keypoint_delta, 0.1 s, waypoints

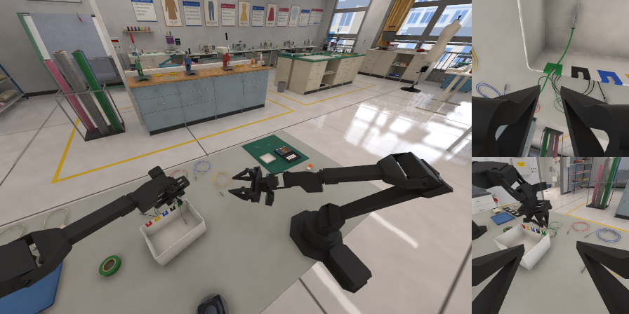R -9 468 402, -92 35 18, 20 4 98, 66. L -264 577 422, -15 91 38, -71 17 -68, 25. Camera 679, 0 63 77, 100 0 0

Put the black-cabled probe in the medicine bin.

R500500500500500500499499500 L507484493498501499504499505
